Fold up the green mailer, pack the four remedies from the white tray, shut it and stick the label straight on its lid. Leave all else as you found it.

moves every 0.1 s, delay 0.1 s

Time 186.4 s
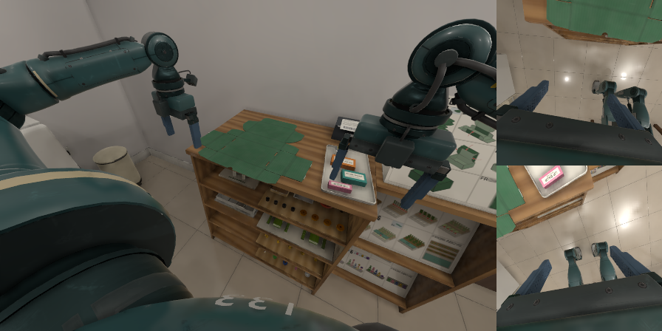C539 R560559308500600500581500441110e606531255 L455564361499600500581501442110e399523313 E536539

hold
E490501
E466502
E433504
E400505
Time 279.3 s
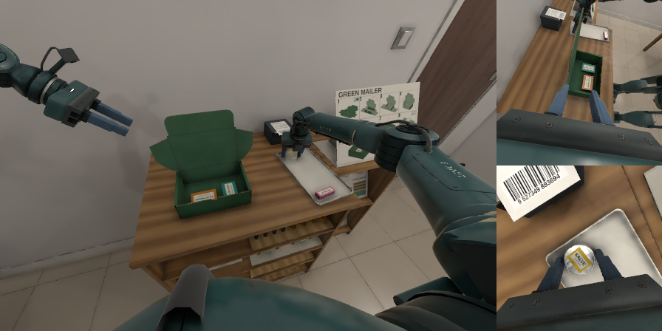C542 R551621403500597526600500500059e581552322 L425556349568571519527500404039e386545269 E485542

R500499500500500500495
hold
R500500500500500500495
hold
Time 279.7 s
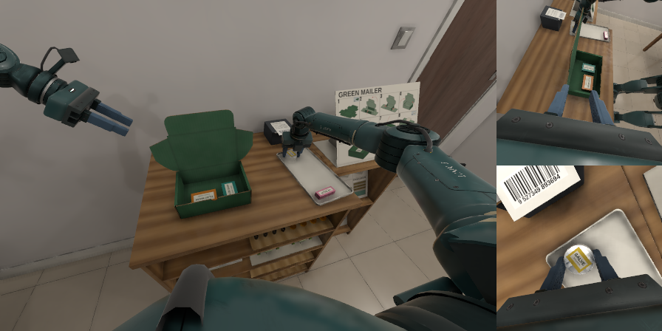C542 R551621403500597526600500500052e581552322 L425556349568571519527500404039e386545269 E485542

R500500500500500500495
R500500500500500500504
R500499500
R500494500
R500487500
R500477500
R500472500
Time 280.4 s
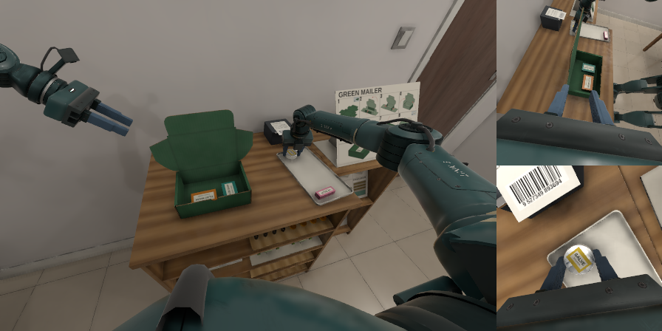C542 R551618403500597526600500500052e582550322 L425556349568571519527500404039e386545269 E485542

R500480500
hold
hold
hold
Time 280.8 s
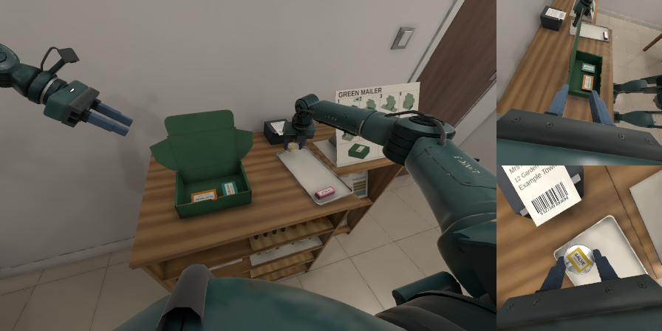C542 R551610403500597526600500500052e584547322 L425556349568571519527500404039e386545269 E485542

R500486499
R499474498
R497475495500499500500
R494487489
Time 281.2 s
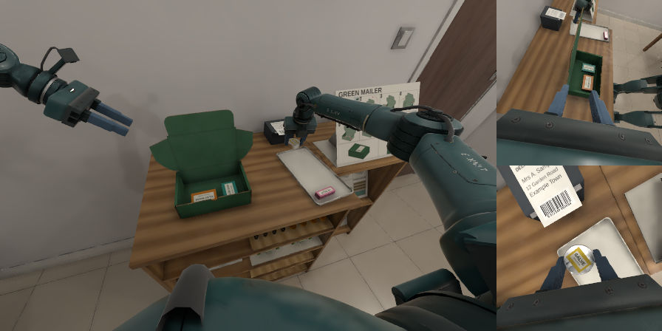C542 R550603402500596526600500501052e585544322 L425556349568571519527500404039e386545269 E485542

R487493477500497500500e516492493
R479495464500495500500
R474496456499495500500
R473498454499495500500
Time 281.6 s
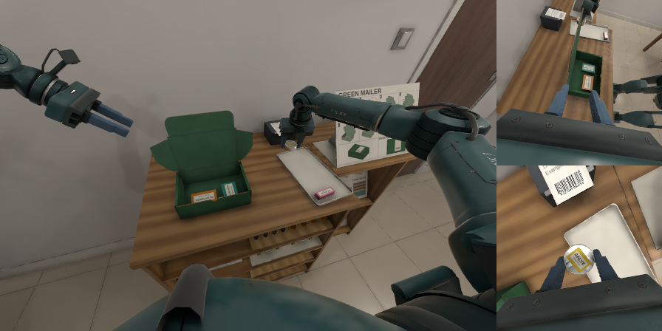C542 R544600391499596527600500506052e591542319 L425557349568571519527500404039e386545269 E485542

R473499453499494500500
R473498453499494500500
R473498456499494500500
R471498460499495501500
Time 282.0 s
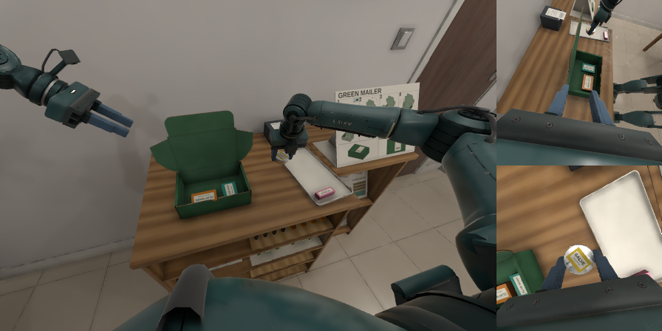C542 R532599371497596526599499514052e596541316 L425557349568571519527500404039e386545269 E485542

R468499471499496500500
R464499484499497500500
R457499492
R451499496500498500500e460499517
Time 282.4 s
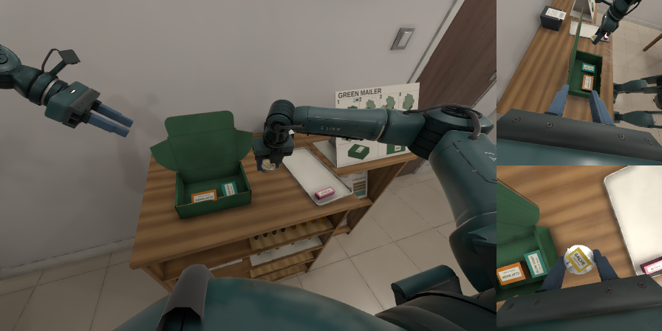C542 R517599361495597525598500520052e591541319 L425557349568571519527500404039e386545269 E485542

R447499497e455497516
R446499498500498500500
R447499498500498501500
R447499497501498501500
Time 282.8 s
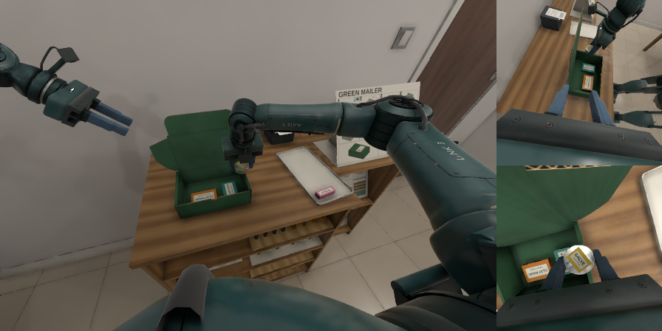C542 R495598359495597525598500522052e572540326 L425556349568571519527500404039e386545269 E485542

R447499497501498501500
R447499497501498500500
R448499498500498500500
R451500498
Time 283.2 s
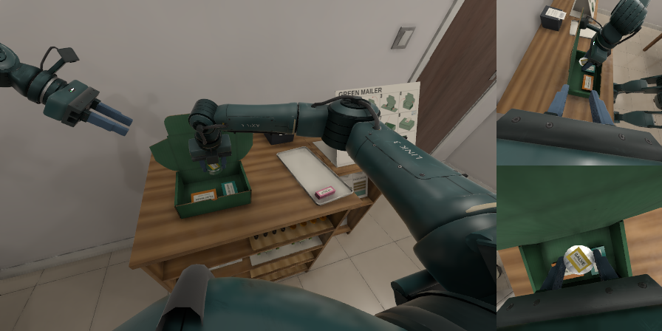C542 R472597358494597525597500525052e551540327 L425556349568571519527500404039e386545269 E485542

R465503498501499501500
R480508499
R491517501
R494527500500499500500
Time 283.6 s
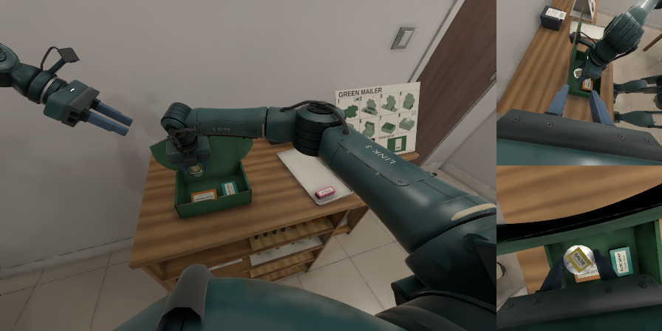C542 R458601357493597525597500526052e534543324 L425556349568571519527500404039e386545269 E485542

R497538500
R499545500
R500536500
R500522500500500501514
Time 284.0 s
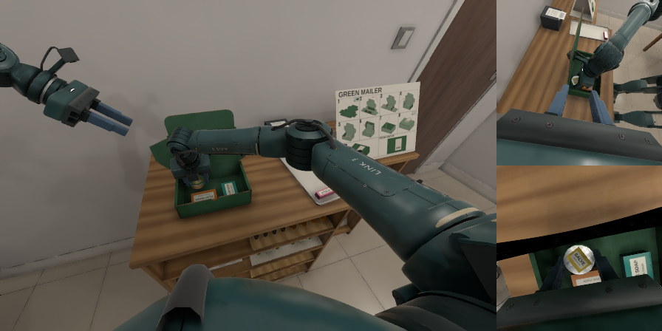C542 R458618357494597525596500526052e532551322 L425556349568571519527500404039e386545269 E485542

R500509500500500500508
R501503500500500500500
hold
hold
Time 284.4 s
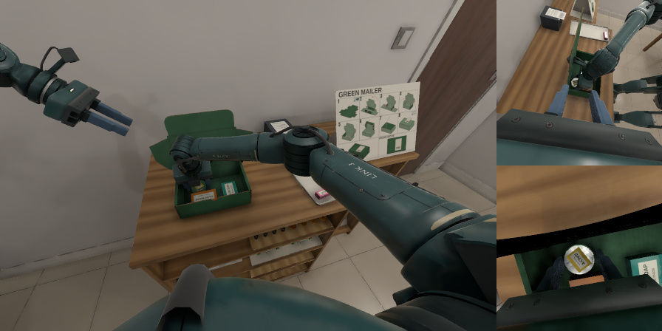C542 R458620357493597525596500526060e532552322 L425556349568571519527500404039e386545269 E485542

hold
R500477500
R500456500
R501450500
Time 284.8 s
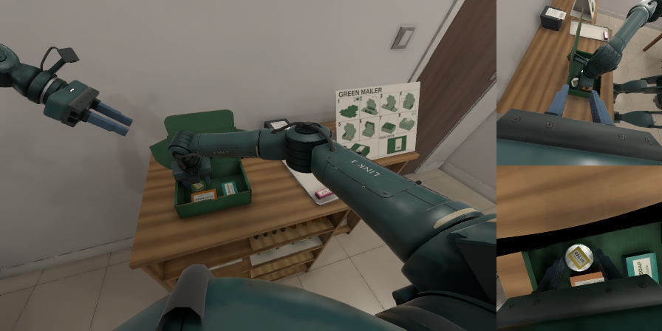C542 R458614357493597525596500527060e532551322 L425556349568571519527500404039e387545269 E485542

R504459499
R506472500
R509486500500500499503
R521494498500499499500
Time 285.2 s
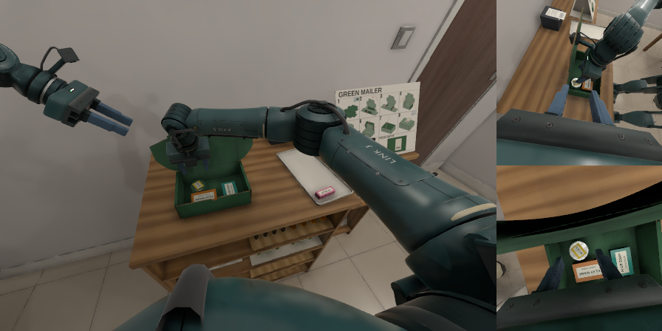C542 R460599357493597525596500527060e535541324 L425556349568571519527500404039e386545269 E485542

R534497496500498500503
R545500495
R551502494499498500500
R553503494499498500500
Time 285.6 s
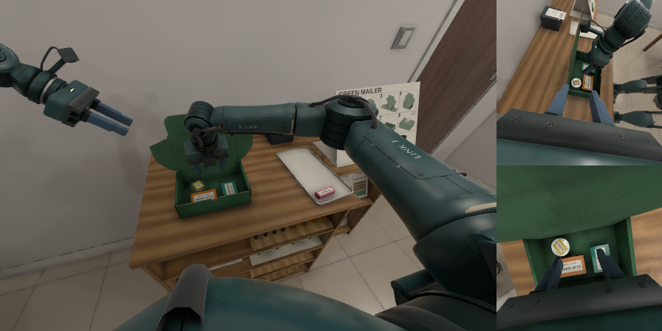C542 R478598355492596525596500529064e556540327 L425556349568571519527500404039e386545269 E485542

R553503495499498500504
R553503494499498500500
R553503494499498499500
R553503494500498499500
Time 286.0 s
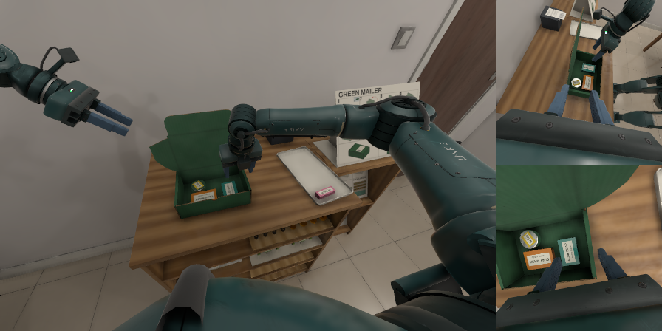C542 R498598353491596525595501532068e573540325 L425556349568571519527500404039e386545269 E485542

R553503494500498500504
R553503494499498500500
R552503495499497499500
R552503495
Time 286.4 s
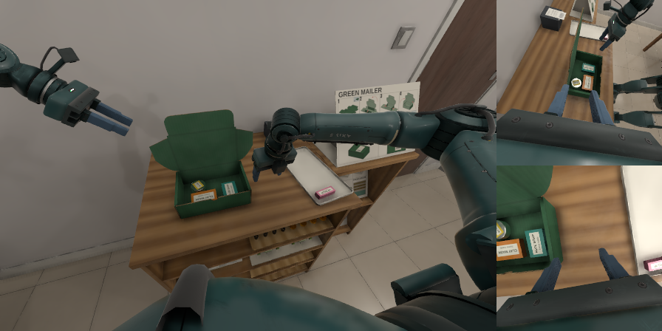C542 R521599351490596524594500535072e595540317 L425556349568571519527500404039e386545269 E485542

R552502494500498500504
R552502494500498500500
R552502495500498500500
R552502495500498500500
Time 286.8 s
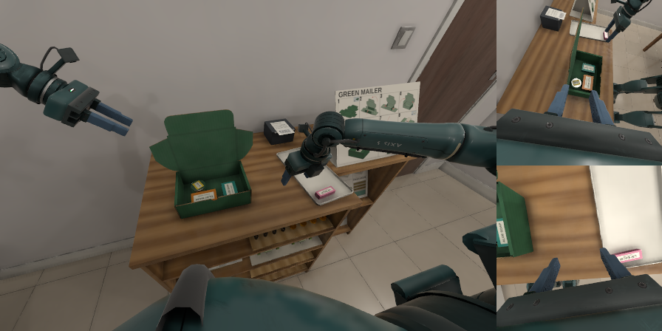C542 R546600348490596524592500539076e617540298 L425556349568571519527500404039e386545269 E485542

R553502495500498500504
R552503495499498500500
R548504496499498500500
R532505497500499499500
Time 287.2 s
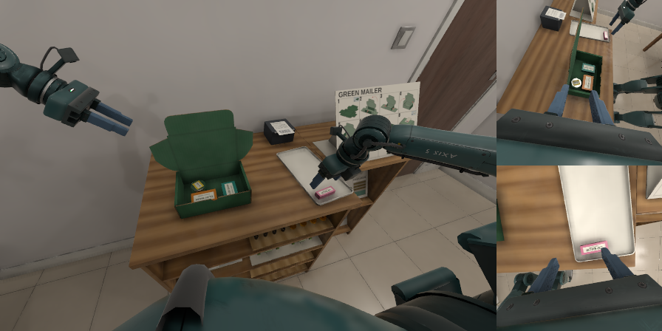C542 R569602346489597523591501542080e628539281 L425556349568571519527500404039e386545269 E485542

R515506499
R505509502
R501511503500500500500
R500507502
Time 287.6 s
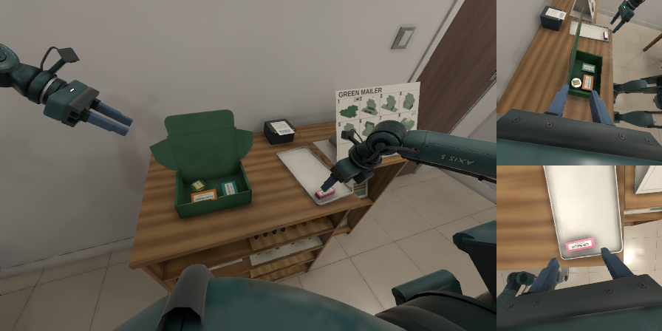C542 R573605346489597524591500542080e629540279 L425556349568571519527500404039e386545269 E485542

R500503500
hold
hold
R499513505500501500500
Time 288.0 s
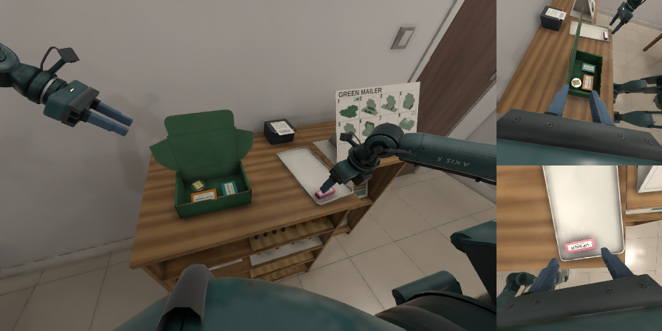C542 R573606346489597524591500542080e629540279 L425556349568571519527500404039e386545269 E485542

R498526509
R497532510500501500500
R497530508500501500495
R498520504
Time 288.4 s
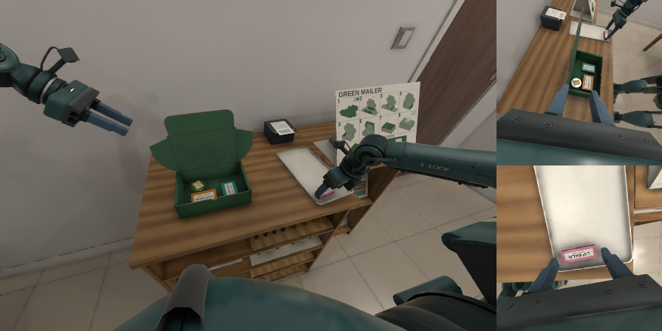C542 R572618350489597523591500541077e626542285 L425556349568571519527500404039e386545269 E485542

R500508502
R500502500
hold
hold
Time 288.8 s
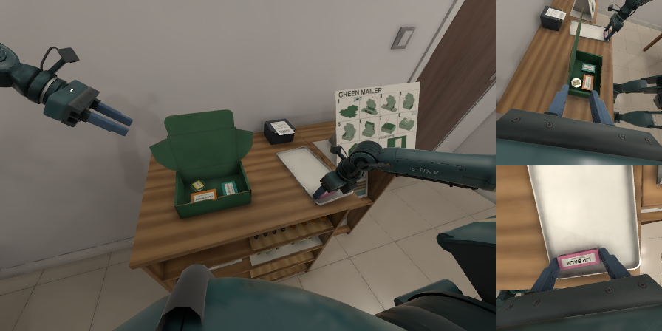C542 R572620350490597524591500540075e625543285 L425556349568571519527500404039e386545269 E485542

R500500500500500500495
hold
R500499500500500500495
R500499500500500500495
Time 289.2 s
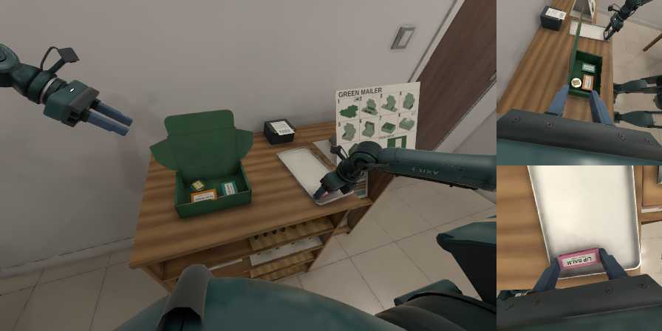C542 R572620350490597524591500540070e625543285 L425556349568571519527500404039e386545269 E485542

hold
R500500500500500500495
R500500500500500500504
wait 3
R500499500
R500494500
R500488500
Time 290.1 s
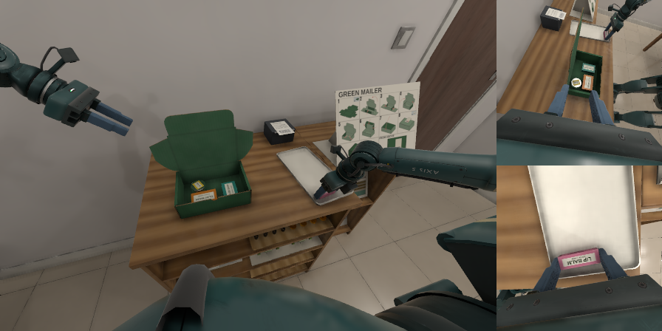C542 R572619350490597524591500540069e626543285 L425556349568571519527500404039e386545269 E485542

R500478500
R500472501
R500480501
hold
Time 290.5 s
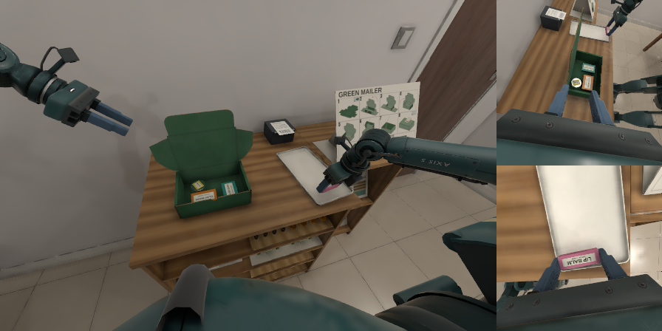C542 R572610350489597524591500540069e627541283 L425556349568571519527500404039e386545269 E485542

hold
hold
R499487500
R498474500
R495476501
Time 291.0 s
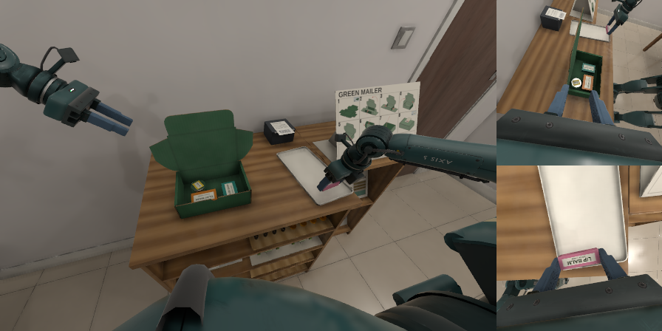C542 R571608350489597524591500540069e627541283 L425556349568571519527500404039e386545269 E485542

R490487502
R476493504500501500500e491497520
R462495506500502500500e484496530
R453496508500502499500
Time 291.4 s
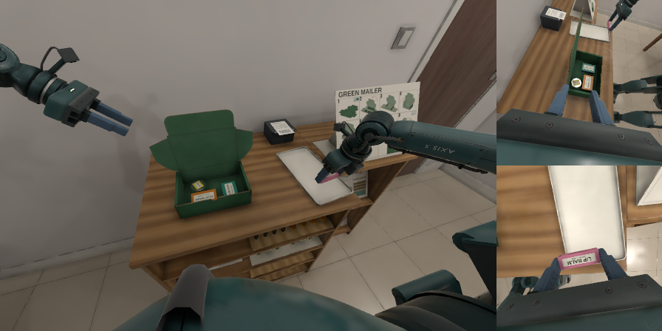C542 R566601351489597523592501540069e625540286 L425556349568571519527500404039e386545269 E485542

R450498508500502500500
R450498508500503500500
R450498508
R449498507500502500500
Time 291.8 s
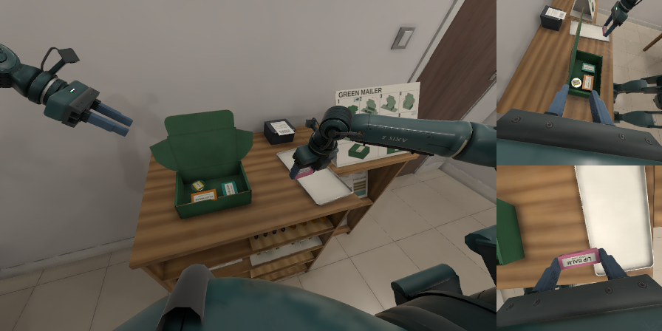C542 R542599355491597524593500536069e610540306 L425556349568571519527500404039e386545269 E485542

R449498508501502500500
R449498508501502500500e458498529
R449498508500503501500e456496526
R449497508e453499523
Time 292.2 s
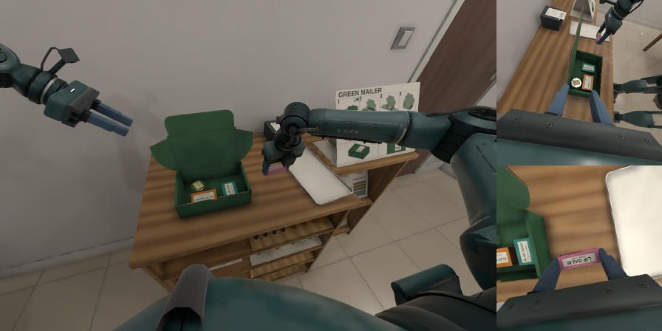C542 R523599358492597524594499533069e596540316 L425556349568571519527500404039e386545269 E485542

R449497509501502500500e454500519
R450498509501502500500
R450498508501502500500
R451498508500502501500
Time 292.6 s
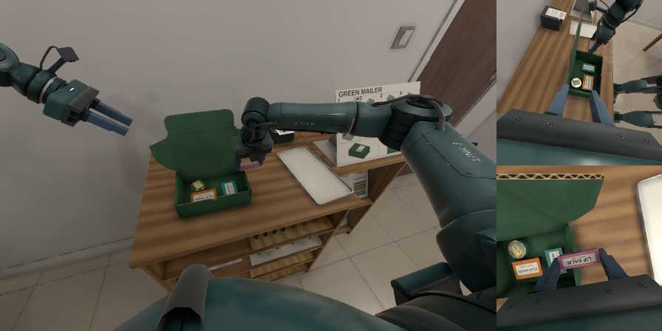C542 R498597362493597524596500529069e570539326 L425555349568571519527500404039e386545269 E485542

R457500507501502501500
R470503505
R484507503501501500500
R492517502
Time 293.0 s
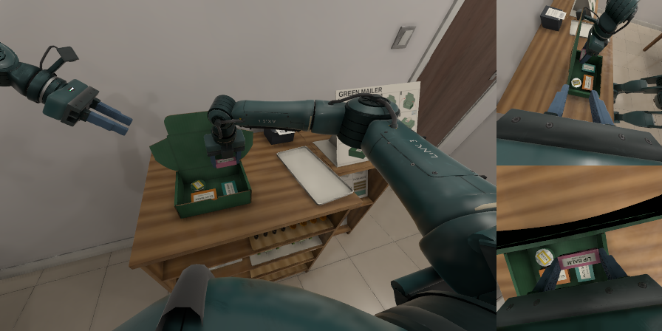C542 R482598364493597525596500527069e557540327 L426555349568571519527500404039e387545269 E485542

R494528501
R496540500
R499544500
R501535500
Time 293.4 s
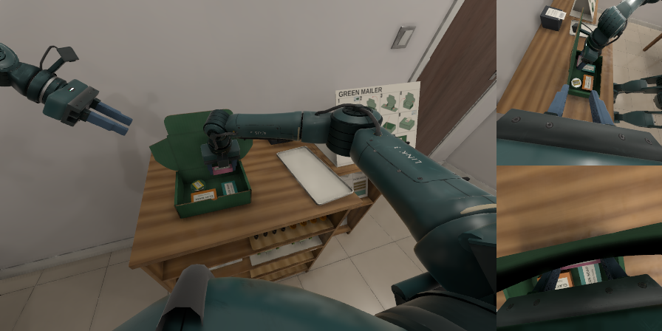C542 R480612365493597525596500526069e553548327 L425555349568571519527500404039e387545269 E485542

R500522499500500500514
R500509500500500500508
R500503500
hold
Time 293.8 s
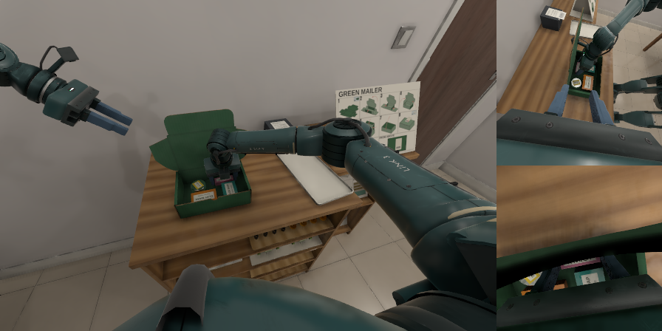C542 R480620365493597525596500526077e552551326 L425555349568571519527500404039e387545269 E485542

hold
hold
R500488499 L516494515500501500500
R500477498 L531489528
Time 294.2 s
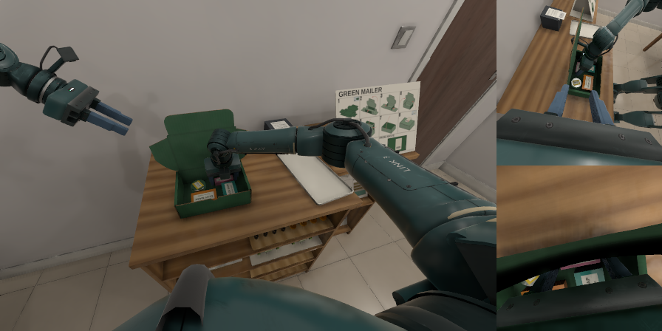C542 R480618365493597525596500526077e553550326 L428555352568570519527500404039e389544272 E485542

R501480498 L534491528
R502490495 L527498521500500500496e520490518
R502495487 L526510515
R503496480500500500496 L527520511500500500493
